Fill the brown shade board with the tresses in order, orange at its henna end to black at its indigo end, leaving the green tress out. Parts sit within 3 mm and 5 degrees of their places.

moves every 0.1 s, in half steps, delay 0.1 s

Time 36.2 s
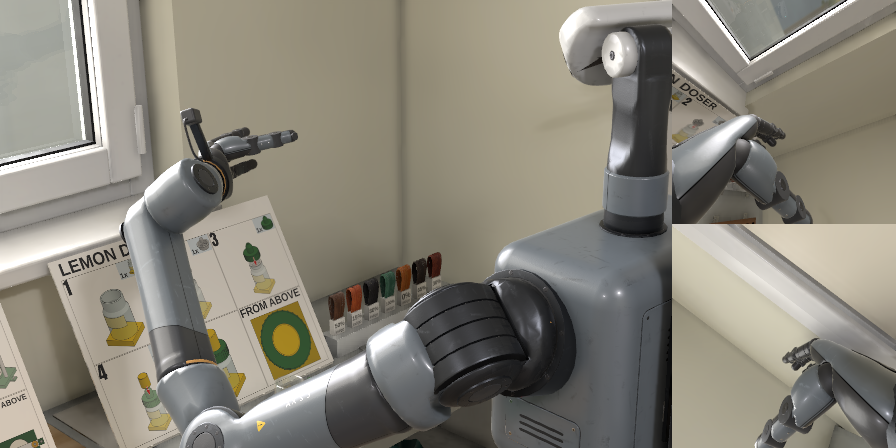C519 R601583677406491534535492593096t517487622i529606624m506607625r482607621e686629574 L471597629577488562558475423096t517513622i529394624m506393625r482393621e468654513

hold
B500500505
B500500516
B500500533
R496500499 L497500497 B500500549
R494498498 L495500496 B500500561
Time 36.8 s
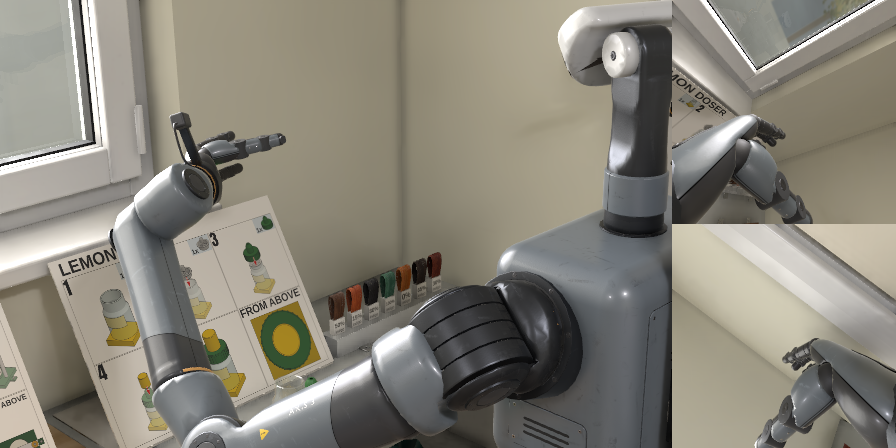C519 R592583679404491528529492595096t517487622i529606623m506607625r482607621e684629579 L465597622573488567563475426096t517513622i529394624m506393625r482393621e468654508

R494498498 L495500496 B500500567
B500500570
R500500500 B500500570
B500500566
B500500557
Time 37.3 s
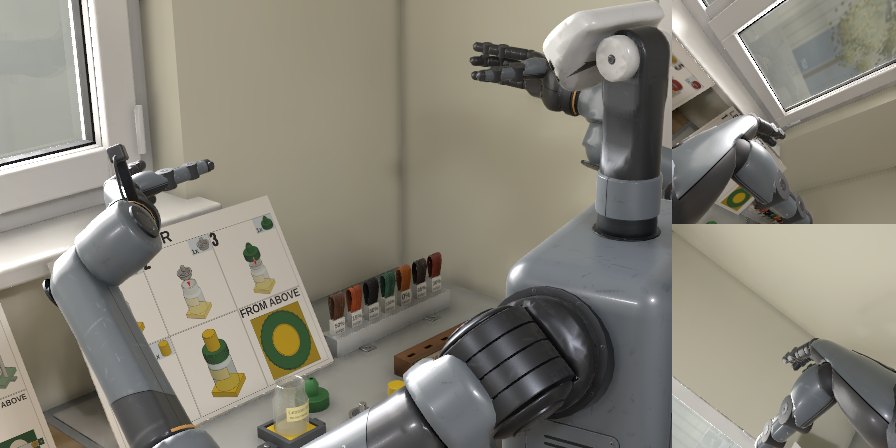C519 R550583675400491503504492600096t517487622i529606623m506607625r482607621e665629602 L442597588554488583580475445096t517513622i529394624m506393625r482393621e474654480

B500500544
B500500529
R504500501 L503500503 B500500513
R506500503 L503500506
hold
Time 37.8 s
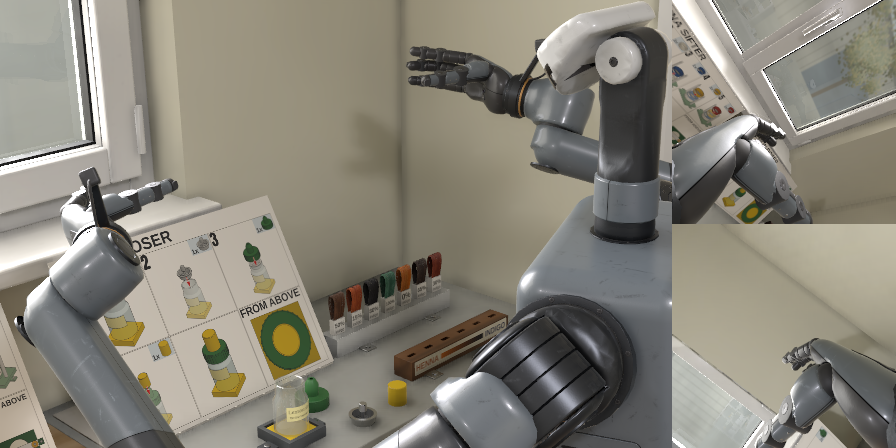C519 R531583670401491491492492599096t517487622i529606623m506607625r482607621e652629613 L434597570543488589586475455096t517513622i529394623m506393625r482393621e481654464

hold
R500500500
hold
hold
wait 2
R500504503503502497500
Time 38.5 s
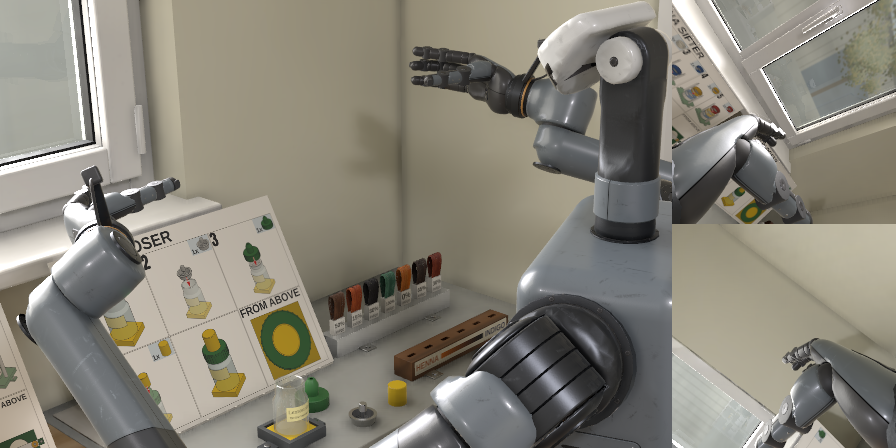C519 R532583670401491491492492599096t517487622i529606623m506607625r482607621e653629613 L435597571544488589586475455096t517513622i529394623m506393625r482393621e481654465

R499512510505506494500
R496522519509510487500e495512506
R495532526513514480500e492514509
R495542531516516474500e486516512
R494552536520518467500e481520515
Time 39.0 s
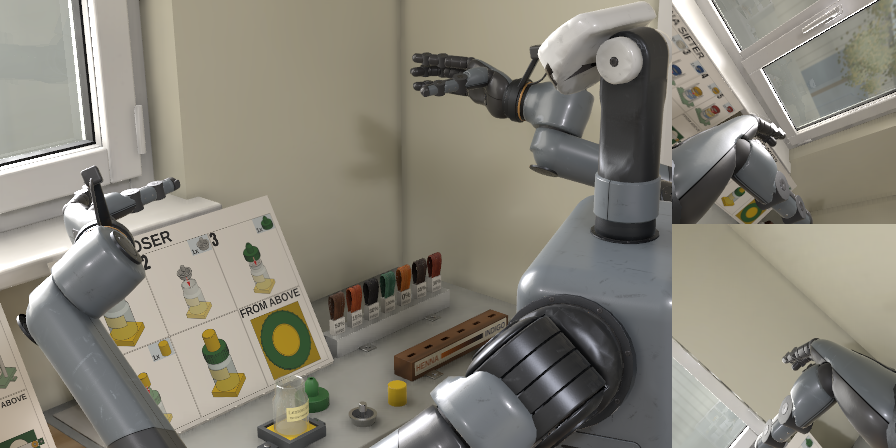C519 R531588674400501498498486599096t517487622i529606623m506607625r482607621e651631614 L435597571544488589586475455096t517513622i529394624m506393625r482393621e481654465

R493562540523520458500e478524518
R494574541524520451500e478524518
R496582540523518443500e477524519
R496588537523514437500e472524521
R498594531523510431500e470524521
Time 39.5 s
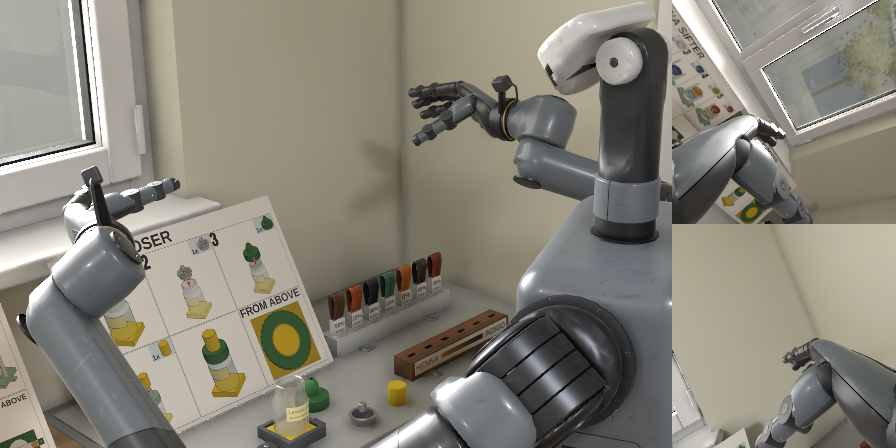C519 R530608686410539519504465594096t517487622i529606623m506607625r482607621e646637618 L435597571544488589586475455096t517513622i529394624m506393625r482393621e481654465

R501596525521506424500e468522522
R505594518520500420500e465522522
R509590511517496420500e465520522
R512586505514490420500e464518521
R514576499511486420500e464516521
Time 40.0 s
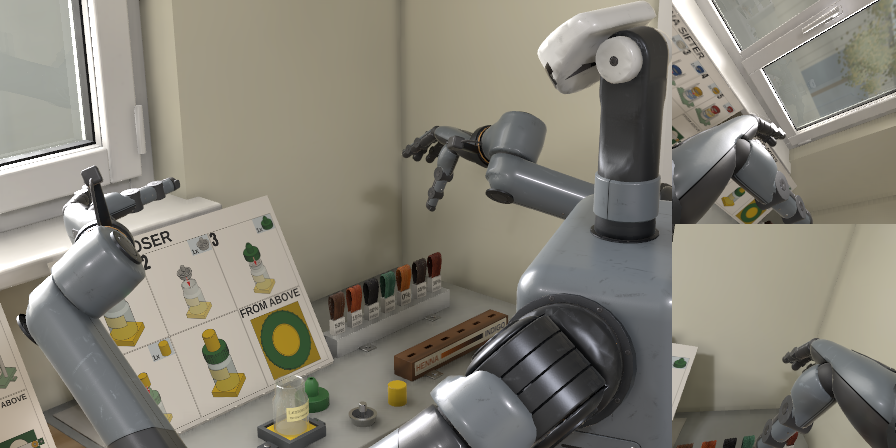C519 R532635692455583533477454586096t517487622i529606623m506607625r482607621e637644624 L435597571544488589586475455096t517513622i529394624m506393625r482393621e481654465

R515566495509484426500e465514520
R518554492506482432500e468512517
R518544489503480435500e471508517
R517536488501482443500e472506515
R514526491500484453500e478506512
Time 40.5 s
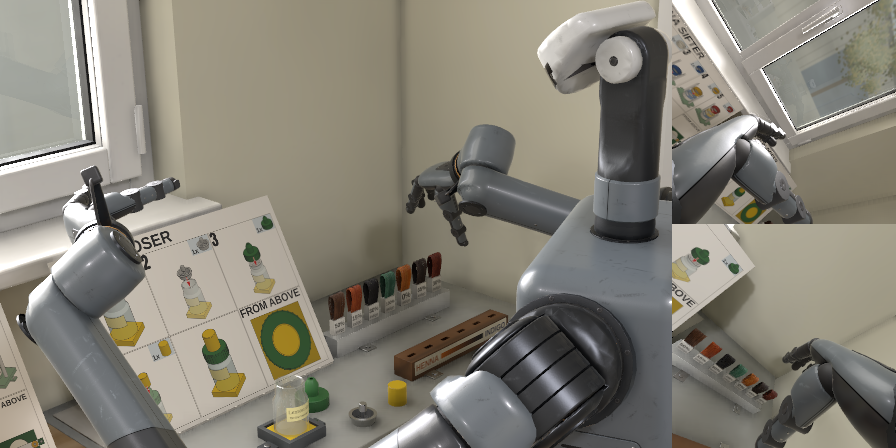C519 R538652691506593536442474577096t517487622i529606623m506607625r482607621e628647629 L435597571544488589586475455096t517513622i529394624m506393625r482393621e481654465

R511518491500486462500e481504509
R508512494499490472500e486504506
R506506497499494483500e490502505
R503502497498496493500
hold
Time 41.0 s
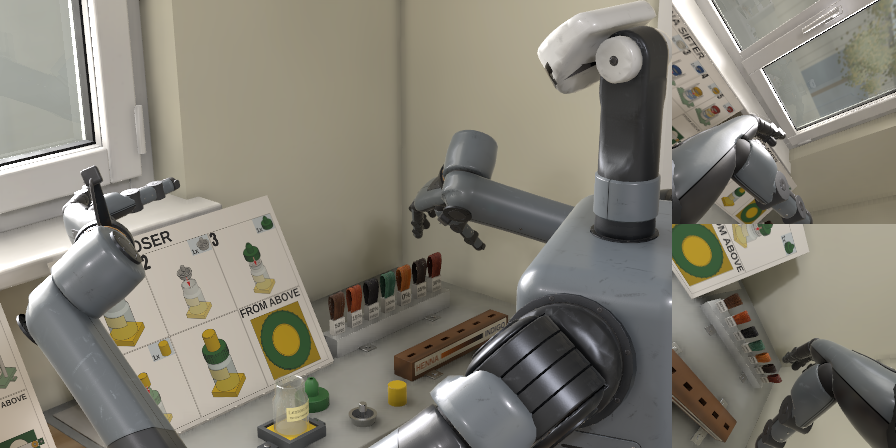C519 R542657689535585539426499568096t517487622i529606623m506607625r482607621e624648631 L435597571544488589586475455096t517513622i529394624m506393625r482393621e481654465

R500500500500500500500
hold
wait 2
Rr501490501
Rr504458495
Rr505437468
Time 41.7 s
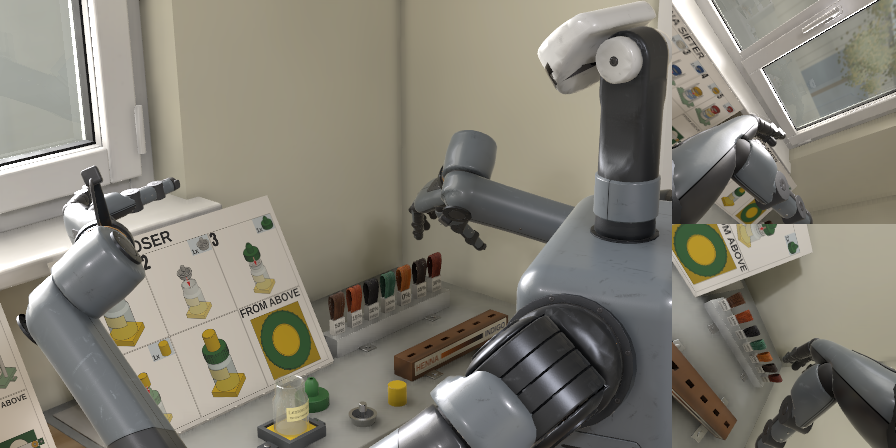C519 R542657689536585539426500567096t517487622i529606623m506607625r483600622e623648631 L435597571544488589586475455096t517513622i529394624m506393625r482393621e481654465

Rr504449449
Rr501477454
hold
Rr500500492
hold
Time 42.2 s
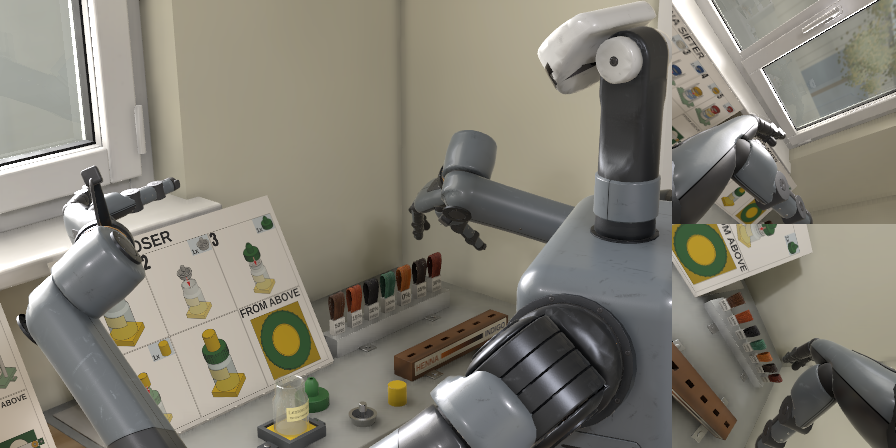C519 R542657689536585539426500567096t517487622i529606623m506607625r487540568e623648631 L435597571544488589586475455096t517513622i529394624m506393625r482393621e481654465

R492506512501500499500t500506502i499494501m500494500
R477516531503498497500t500511502i499489501m500488500
R461528554503498497500t500512502i499489501m500488500
R449538570504498498500t500511500i499488500m500488500
R443546578504498498500t500509499i499488500m500488500
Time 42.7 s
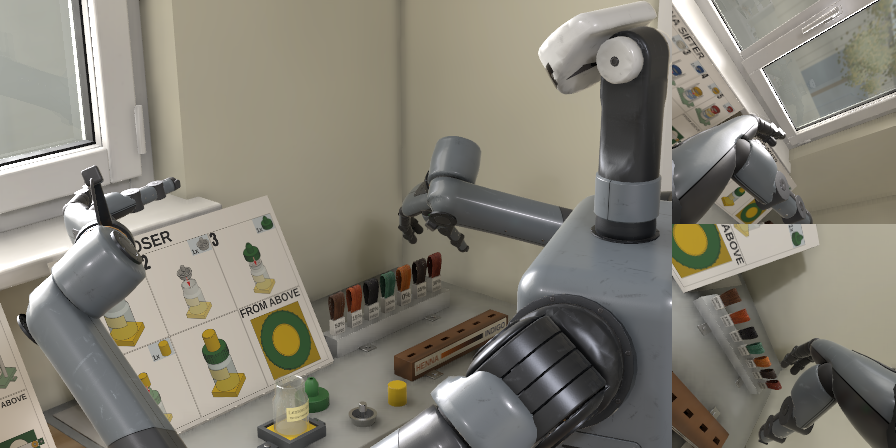C519 R536662697537583541425501567080t517499624i528594625m506595625r487540567e619647634 L435597571544488589586475455096t517513622i529394624m506393625r482393621e481654465

R442550580504498498500t500509500i499489500m500488500
R452558570504498498500t500511500i499489500m500488500
R464570551t500512500i499488500m500488500
R478570529t500510500i499489500m500489500
R492558512t500509500i499494500m500495500
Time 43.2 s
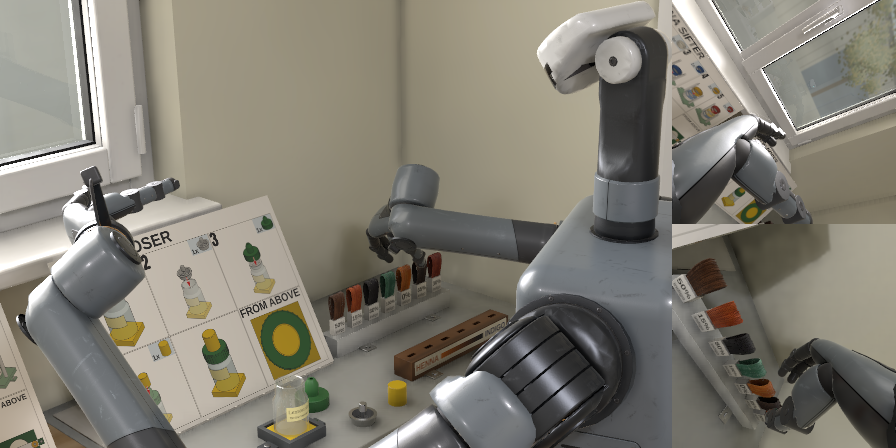C519 R523678714539582543425501566045t517515624i526575625m506576625r487540567e604648639 L434597571544488589586475455096t517513622i529394624m506393625r482393621e481654465

R500538500t500499500i500498500
Rt500511498i499493498m500493498r500500498
Rt500502500i500499500m500498500r500500499
Rt500506499i500498499m500497499
Rt501515497i500494499m500494498r500500498
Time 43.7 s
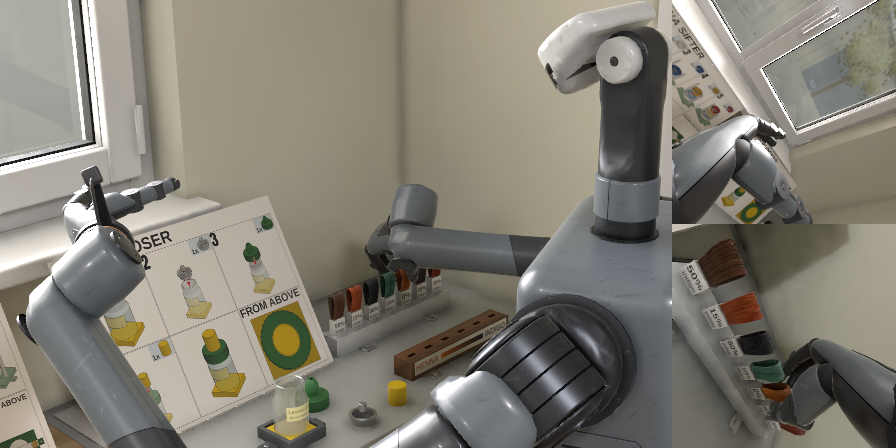C519 R523684715538582544424500566029t517523623i525568624m506569624r487540566e603651638 L435597571544488589586475455096t517513622i529394624m506393625r482393621e481654465

R500500500t500499500i500502500m500502500r500500501
Rm500503501
Rt499492502
hold
hold
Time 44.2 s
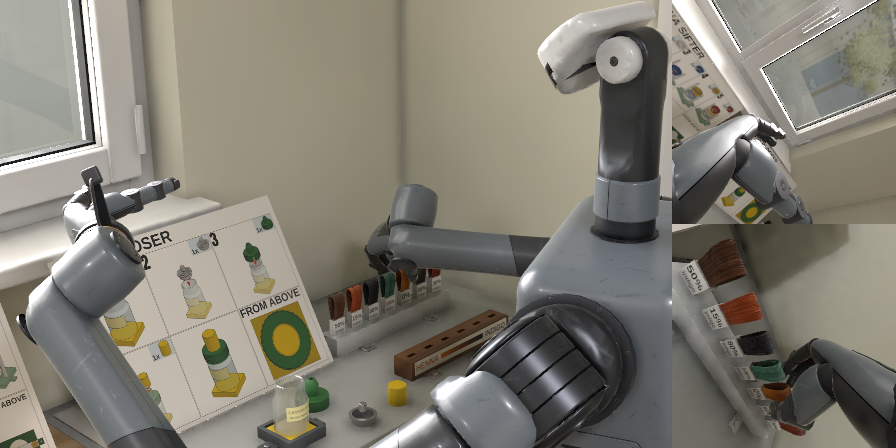C519 R523684715538582544424500566030t517523624i526570624m506570624r487540567e603651638 L435597571544488589586475455096t517513622i529394624m506393625r482393621e481654465

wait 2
Rt500506500i500497501m500496501
Rt500507500
Ri500495500m500495500
Rt500505500i499493500m500494500
Rt500505500i499493500m500494500
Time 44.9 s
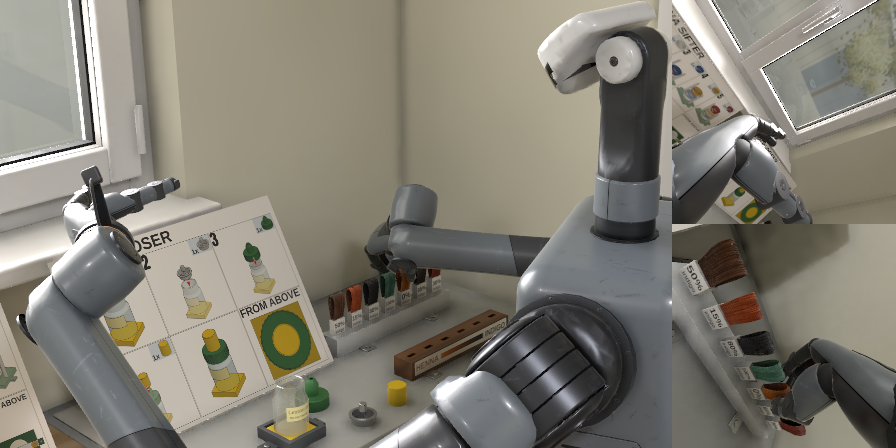C519 R523684715538582544424500566021t517529624i525567625m506566625r487540567e603651638 L435597571544488589586475455096t517513622i529394624m506393625r482393621e481654465

Rt500505500i499494500m500494500
Rt500505500i499493500m500494500
Rt500501499i500498499m500499499
Rt501508497i500496498m500497498r500500499
Rt502516495i500494497m500495497r500500497
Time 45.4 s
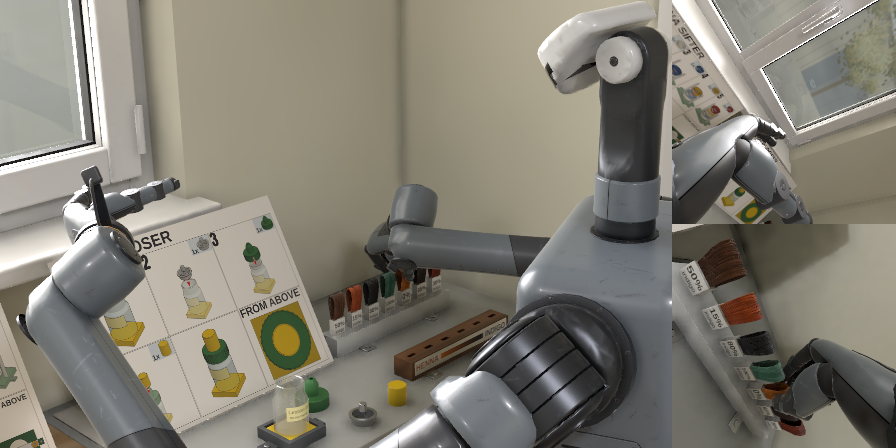C519 R523684715538582544424500565011t516532625i525560626m506559625r487540567e603651638 L435597571544488589586475455096t517513622i529394624m506393625r482393621e481654465

Rt502520493i499491497m500492496
Ri499490497r500500497
R500492500r500500497
R500474500m500491496r500500497
R507460490r500500497
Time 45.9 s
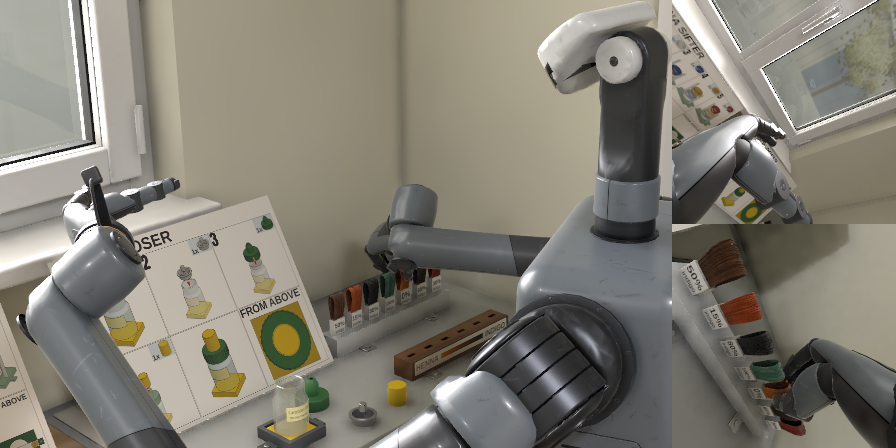C519 R523684715538582544424500566008t517535623i525560625m506559624r487540563e603650638 L435597571544488589586475455096t517513622i529394624m506393625r482393621e481654465

R527460468
R533472441r500501497
R514486415
R488496399e518508489
R471502394499500499500r500501499
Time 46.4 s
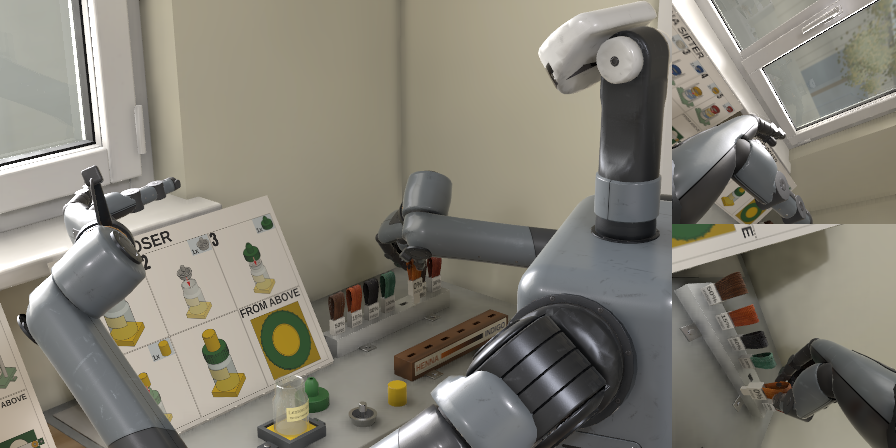C519 R528676703537582544424499565008t516535623i525560625m506559624r487541558e611649636 L435597571544488589586476455096t517513622i529394624m506393625r482393621e481654465

R464502395
R462502394
R472500395r500501499
R494502401
R514508417
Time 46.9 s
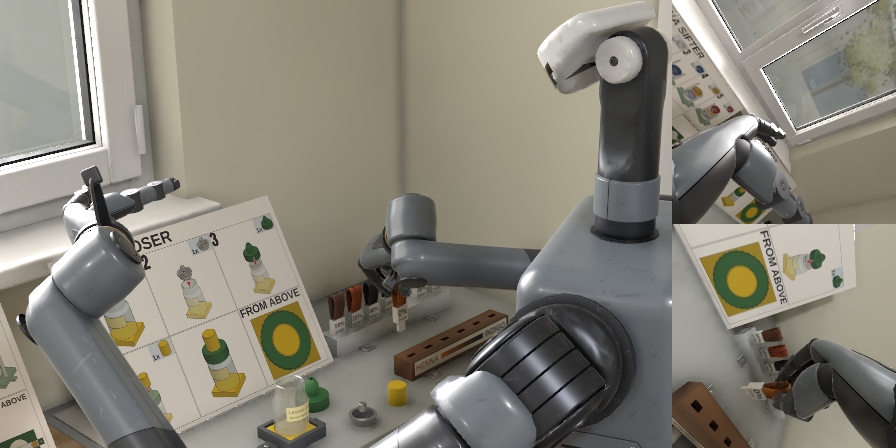C519 R519676675537582544424500565008t516535623i525560625m506559624r487542557e608654635 L435597571544488589586475455096t517513622i529394623m506393625r482393621e481654465

R525514444
R524514468e524500492
R512510487
hold
hold
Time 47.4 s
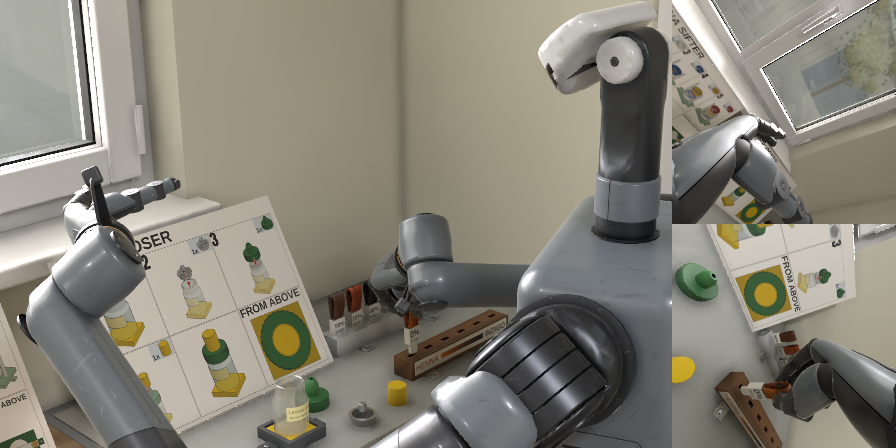C519 R524678662538582544424500565008t516535623i525560625m506559624r486543556e612656632 L435597571544488589586475455096t517513622i529394623m506393625r482393621e481654465

hold
hold
R500500500
R496502502
hold
R499502501
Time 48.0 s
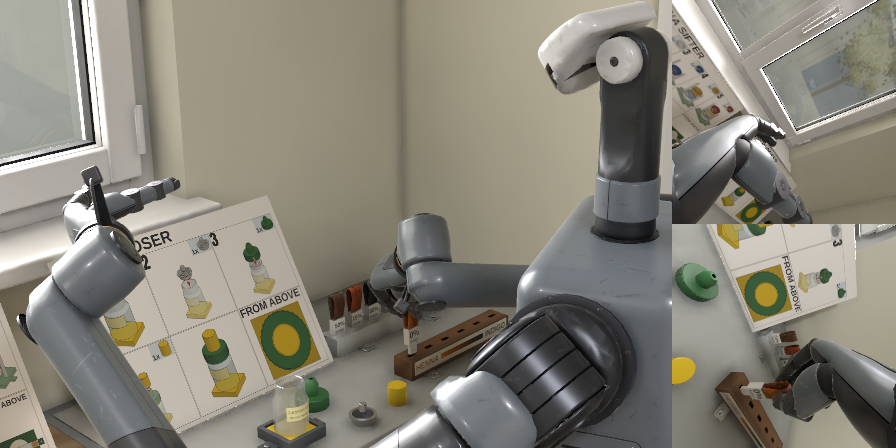C519 R523678662538582544424500565008t516535623i525560625m506559624r486543556e612656632 L435597571544488589586475455096t517513622i529394623m506393625r482393621e481654465

R500502503
R502504504
R500506506
R500508506
R502508504
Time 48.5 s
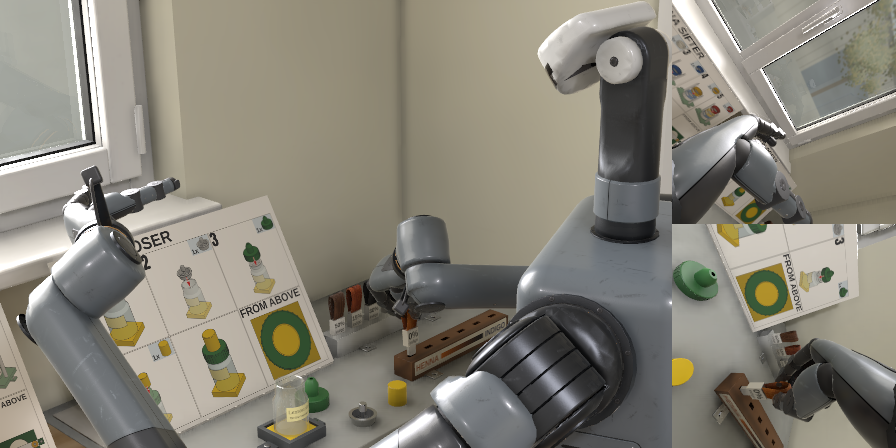C519 R523679663538582544424500565008t516535623i525560625m506559624r486543556e612656632 L435597571544488589586475455096t517513622i529394623m506393625r482393621e481654465

R501508501
R499508499
R499510499
R500510500
R501510499
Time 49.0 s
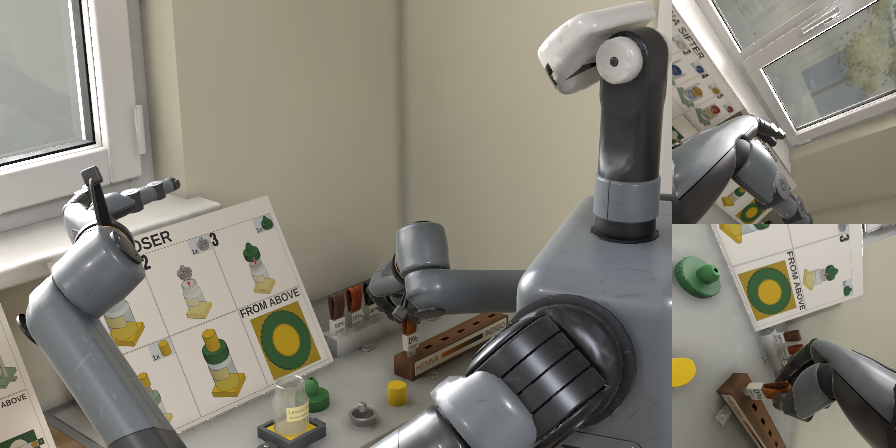C519 R523682663538582544424500565008t516535623i525560625m506559624r486543556e612657632 L435597571544488589586475455096t517513622i529394624m506393625r482393621e481654465

R501510499
R500510500
R500508500
hold
hold
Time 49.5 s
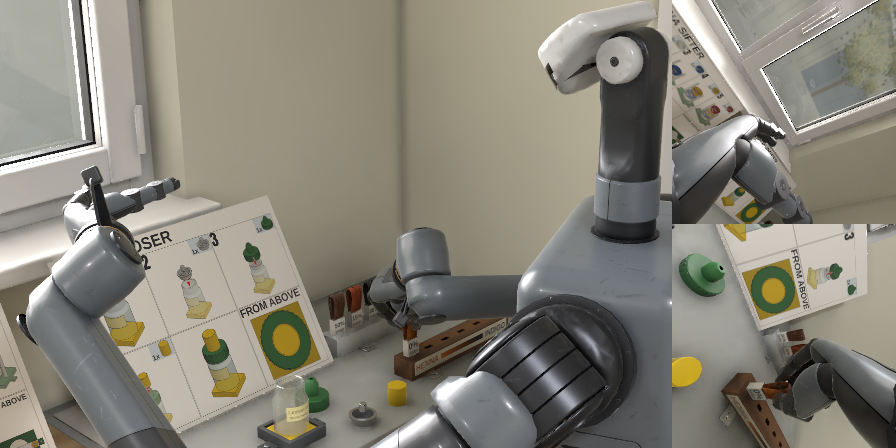C519 R523684663538582544424500565008t516535623i525560625m506559624r486543556e613657631 L435597571544488589586475455096t517513622i529394624m506393625r482393621e481654465

Rt503515495i499491497m500493497
Rt501506498i500496499m500497499
Rt500499500i500501500m500501500
hold
Rt500499500i500502500m500502500
Rt500499500i500502500m500503500
Rt500496500i500505500m500505500
Rt500490500i501509500m500509500r500499505
R500500500r500497506
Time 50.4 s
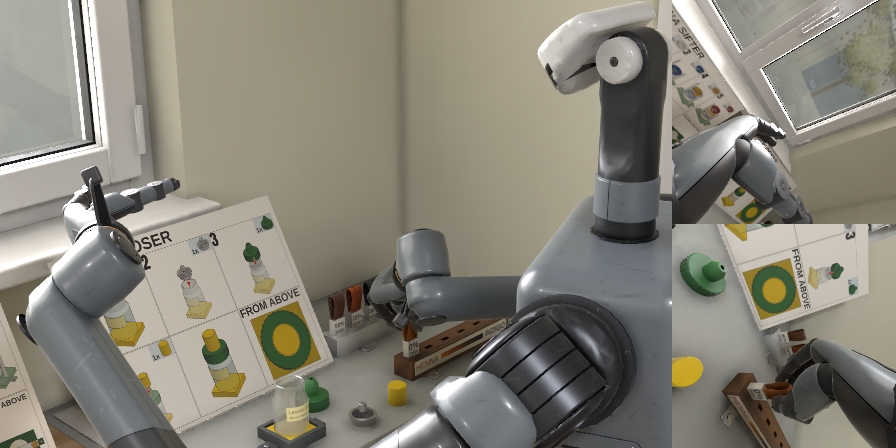C519 R523685663538582544424500565016t516531624i525563625m506563624r486543556e613657631 L435597571544488589586475455096t517513622i529394624m506393625r482393621e481654465

Rt501495500r500498507
Rr500499505
Rr500500504
hold
R500498500
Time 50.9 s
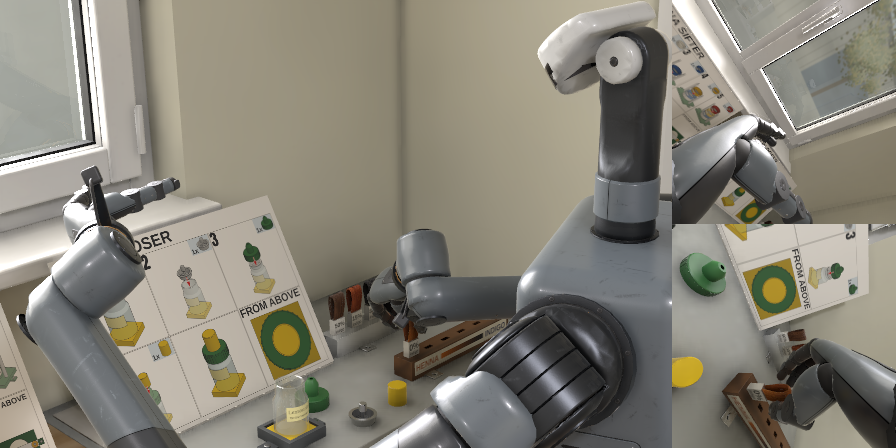C519 R523685663538582544424500565031t517523624i526571625m506570624r487540566e613657631 L435597571544488589586475455096t517513622i529394624m506393625r482393621e481654465

R500496500
R500478500
R499456501
R485448519
R466450545
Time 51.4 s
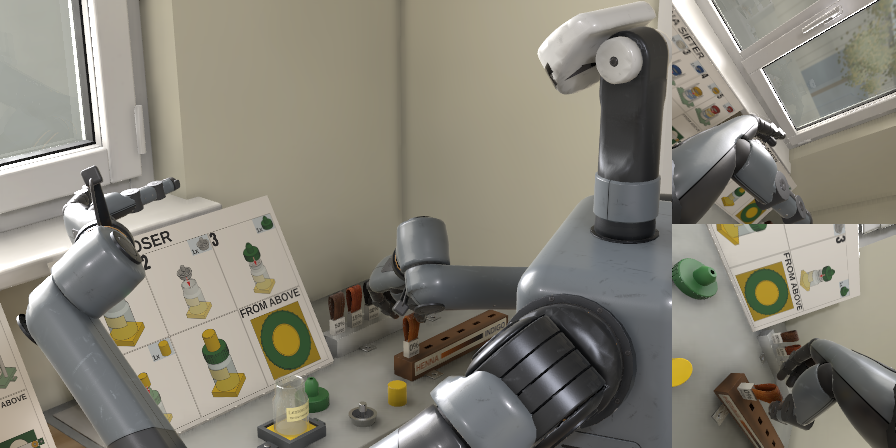C519 R523678664538582544424500565031t517523624i526571625m506571624r487540566e612656632 L435597571544488589586475455096t517513622i529394624m506393625r482393621e481654465

R449466567499500501500
R439486580496500504500
R437498586495502506500e441486519
R437502586493502507500
R447522571
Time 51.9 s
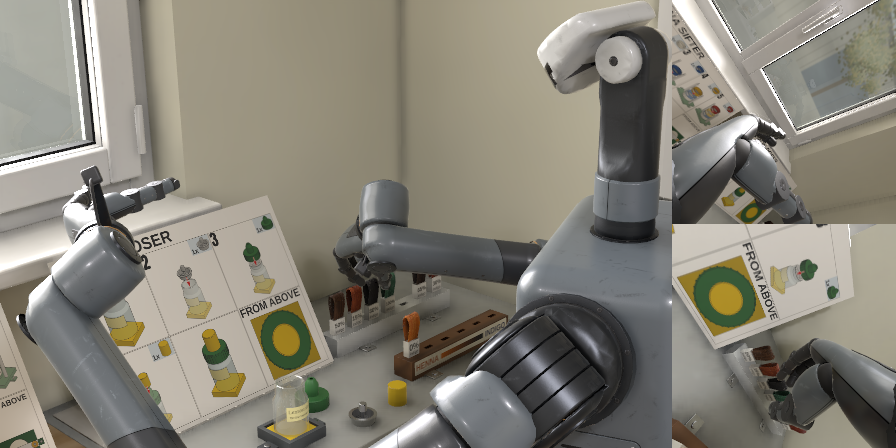C519 R508673683536584540425501566031t517523624i526571625m506571624r487540566e597653638 L435597571544488589586475455096t517513622i529394623m506393625r482393621e481654465

R461546551
R478554529
R493548510
R500532500
hold
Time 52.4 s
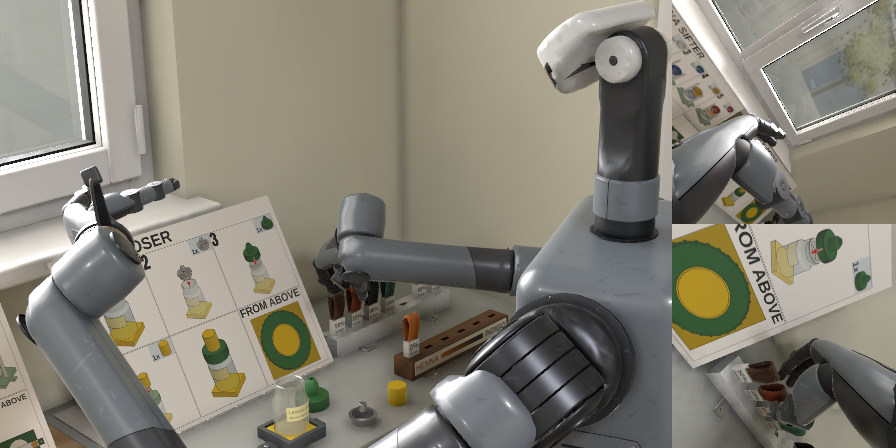C519 R500683693535585539425501566031t517523624i526571625m506571624r487540566e589654638 L434597571544488589586475455096t517513622i529394624m506393625r482393621e481654465

hold
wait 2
Rt500505500i499494500m500496500
Rm500495500
Rt500505500i499493499m500495500
Rt500504500i499493499m500495500
